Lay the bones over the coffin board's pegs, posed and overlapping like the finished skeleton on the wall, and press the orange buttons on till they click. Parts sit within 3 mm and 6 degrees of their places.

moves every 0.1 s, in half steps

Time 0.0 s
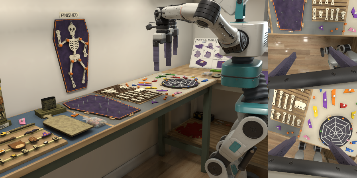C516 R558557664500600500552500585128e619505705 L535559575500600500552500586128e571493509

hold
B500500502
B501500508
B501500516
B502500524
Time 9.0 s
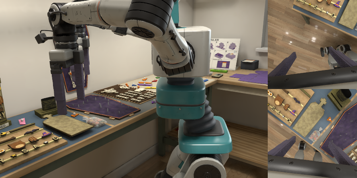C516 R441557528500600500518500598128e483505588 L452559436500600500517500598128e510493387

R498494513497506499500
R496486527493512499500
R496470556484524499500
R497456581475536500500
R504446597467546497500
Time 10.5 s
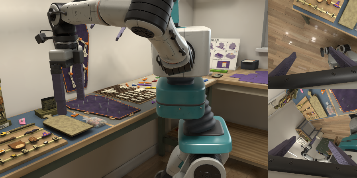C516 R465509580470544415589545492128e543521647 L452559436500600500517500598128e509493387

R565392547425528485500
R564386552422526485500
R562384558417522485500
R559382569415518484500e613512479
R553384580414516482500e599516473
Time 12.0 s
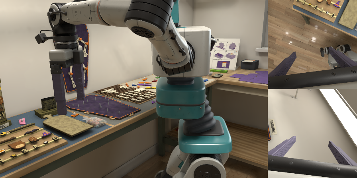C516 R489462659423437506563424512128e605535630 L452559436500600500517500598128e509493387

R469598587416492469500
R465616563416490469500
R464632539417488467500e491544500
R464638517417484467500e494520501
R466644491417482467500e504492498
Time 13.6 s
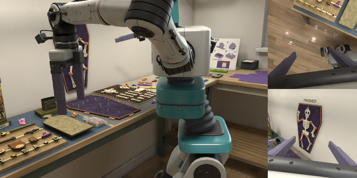C516 R473528659403523511511500599128e605537630 L452559436500600500517500598128e509493387

R469538471499506485500
R454556456497508477500
R444570446495510473500e445462542
R442576442496512471500e421482553
R442576440493512470500
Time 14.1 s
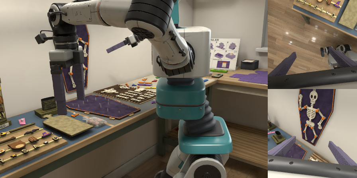C516 R460544647411543517519500598128e594528638 L452559436500600500517500598128e509493387

R442574440493512470500
R442578440493512470500
R441578439490512469500
R441576439490510469500
R442574438491510471500
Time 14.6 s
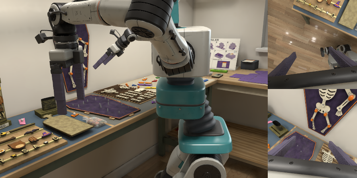C516 R444564630430568522529500596128e559528649 L452559436500600500517500598128e509493387

R444576437491510471500
R444576437489510470500e366506478
R448570439490510472500
R454558447491508478500
R469542462494506485500
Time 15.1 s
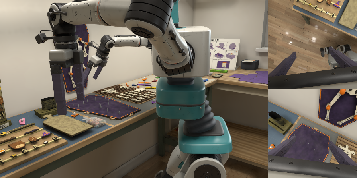C516 R431582616450584521538500592128e524530642 L452559436500600500517500598128e509493387

R482524478495504491500
R493508490
hold
hold
hold
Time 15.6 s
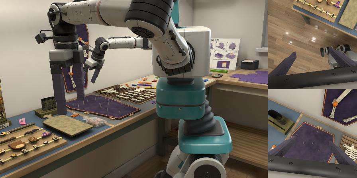C516 R427587611456588519540500591128e520531640 L452558436500600500517500598128e509493387

R512498493498502496500
R532494483495506491500
R565486468492512480500
R593482453485518472500
R610478442481522469500e501482502
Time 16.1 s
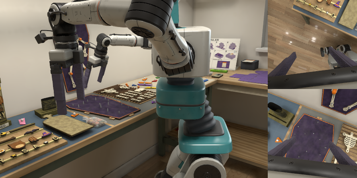C516 R440584605470594516548501588128e520530640 L452559436500600500517500598128e509493387

R618478440480524466500e504480503 Le500500500
R616476441480522466500
R606478444480520470500
R576484460483516477500
R546490476490510485500
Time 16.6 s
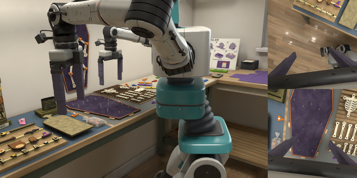C516 R468578590497600502564500577128e522527641 L452559436500600500517500598128e509493387

R521496489
R507498496
hold
hold
R501502511
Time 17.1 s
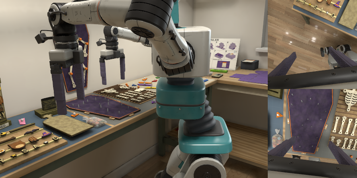C516 R471578589500600501565500576128e522527641 L452559436500600500517500598128e509493387

R502504526
R507508553
R510510579
R513510597
R516512607
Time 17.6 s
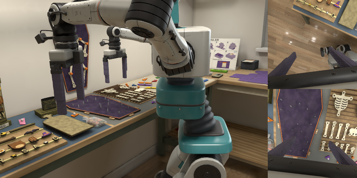C516 R473580605500600500565500576128e534528646 L452559436500600500517500598128e509493387

R516514612500500500500
R513512611
R513512611
R515514610
R515514610
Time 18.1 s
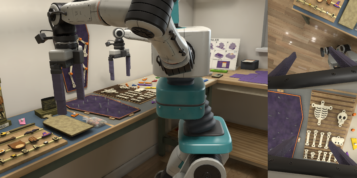C516 R477584639500600499565500576128e550529648 L452559436500600500517500598128e509493387

R515512610
R513512611
R514514608
R513512602e501496502
R511510589e494496501
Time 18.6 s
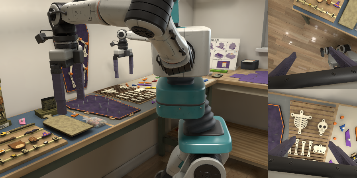C516 R481587665500600499565501576128e554529649 L452558436500600500518500598128e509493387

R507506562e492498502
R504504534e494502501
R500502513e496500502
hold
hold
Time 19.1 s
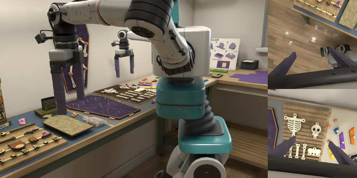C516 R482588674500600500565500576128e552528649 L452558436500600500517500598128e509493387

hold
R494516510500500500460
R487536523500500500460
R480568535500500500460
R478590541
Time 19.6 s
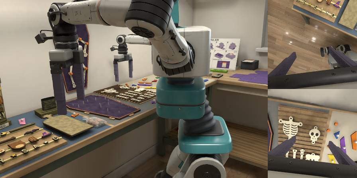C516 R480596679500600499565500576126e548530648 L452559436500600500517500598128e509493387

R483578532500500500460
R490548516502500499462
R497520506
hold
hold
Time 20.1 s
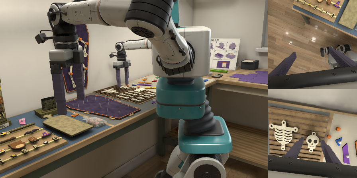C516 R477608683501600500565500576066e542534647 L452559436500600500517500598128e509493387

hold
R502508499
R502514499
R500516500
R497514499
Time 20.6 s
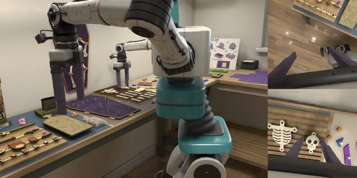C516 R477611683501600500565500576066e542534647 L452559436500600500517500598128e509493387

R500512500500502500500
R500510500
R500508500
R500506500
hold
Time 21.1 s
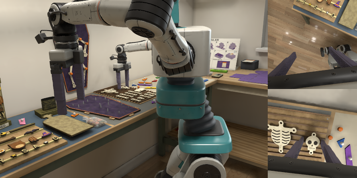C516 R477612683500600500566500575066e542535647 L452559436500600500518500598128e509493387

hold
R500502500
R500500500500500500479
hold
hold
hold
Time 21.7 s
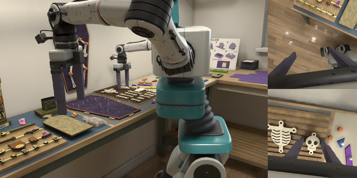C516 R477612683500600500566500575058e543535647 L452559436500600500517500598128e509493387

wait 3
R500500500500500500492
hold
hold
R500486500
R499472498
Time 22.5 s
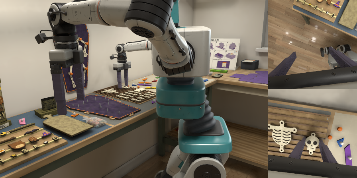C516 R477610683500600500566500575052e543535647 L452559436500600500517500598128e509493387

R491460491
R480458479
R459472456e478486498
R440490437e467492493
R428498423
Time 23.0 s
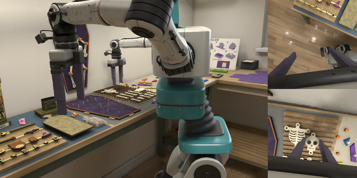C516 R467603672500600500566500575052e539532647 L452559436500600500517500598128e509493387

R422502417
R420500416
R421500415
R421500415
R420500416
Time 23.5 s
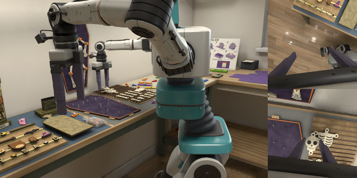C516 R447603651500600500566500575052e521534641 L452558436500600500517500598128e509493387

R420500416
R421502417
R421506417e426498442
R424510420e430500435
R436514430501498502500e438504438
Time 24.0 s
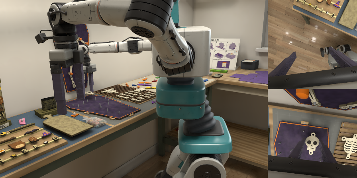C516 R424605627500600500566500575052e500535625 L452558436500600500518500598128e509493387

R452516446e452504446
R469512471
R486506487
hold
hold
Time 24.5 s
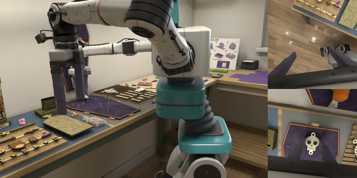C516 R418607621500600500565500576052e493536617 L452559436500600500518500598128e509493387

hold
R501502502500504500500
R500504504500506500500
R500508504
R501510502
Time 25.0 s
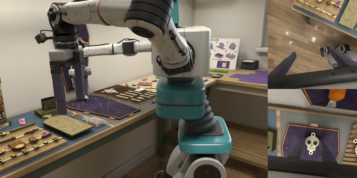C516 R418608621500600500567500574052e493536617 L452559436500600500517500598128e509493387

R500514500
R500516500
R500516500
R500512500
R500510500
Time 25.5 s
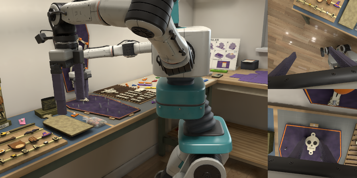C516 R418612621500600500567500574052e493538617 L452559436500600500517500598128e509493387

R500508500
hold
hold
R500502500500500500510
R500502500500500500508
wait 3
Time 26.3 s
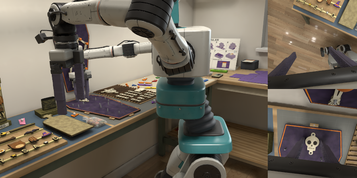C516 R418613621500600500567500574060e493538616 L452559436500600500517500598128e509493387

hold
R500498500
R500486500
R502472499
R514458502
R533454503
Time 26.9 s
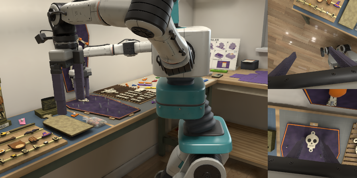C516 R420607621500600500567500574060e495536619 L452559436500600500517500598128e509493387

R563468503
R590488504499500498463e582492579
R614500506
R624502505497498499500
R627500506
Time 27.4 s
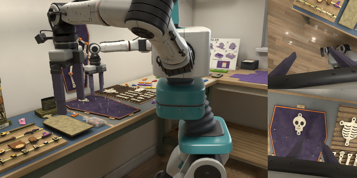C516 R445603623499600501567500574049e519535639 L452559436500600500517500598128e509494387

R627500506
R626502504
R624502505
R625502506498498496500
R628502507
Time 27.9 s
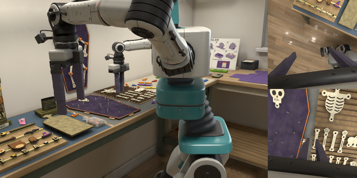C516 R479603624499600500566501575023e551532648 L452559436500600500517500598128e509494387

R627508506
R624514505
R608520504
R590522504499498498500e589478476
R556518504
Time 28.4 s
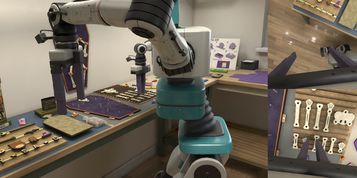C516 R508606625499600500566500575023e581524644 L452558436500600500517500598128e509493387

R525512500
R507508501
R501502502
hold
hold
R500504500
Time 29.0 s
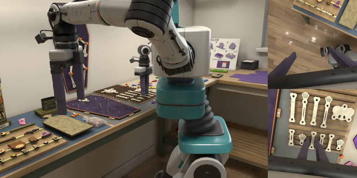C516 R513609625500600500565500576023e584524643 L452559436500600500517500598128e509493387

R500510500
R500514500
R500514500
R500510500
R500506500
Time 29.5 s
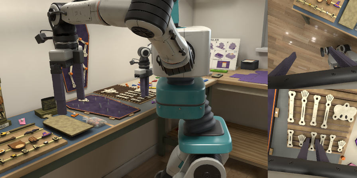C516 R513612625500600500565500576023e583524643 L452559436500600500517500598128e509493387

R500502500
hold
R500500500500500500484
hold
hold
hold
